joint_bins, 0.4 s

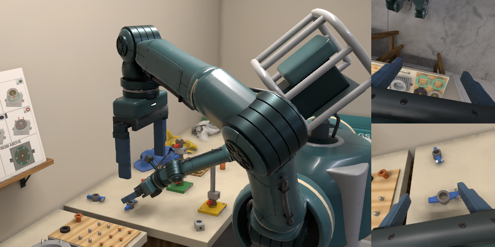R joints 71 39 -95 59 40 -18 -126, 726 -305 884, 82 9 -56, 10 -100 -2, 89. L joints 10 138 24 105 -33 103 -151, 287 302 1308, 0 0 -100, 0 100 0, 110. Torso joints 421. Base. Camera -123 951 1605, 43 -86 -29, -90 -44 0

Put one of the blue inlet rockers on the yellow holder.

134 121 115 110 152 139 114 206 128 128 128 128 128 128 128 255 128 128 128 128
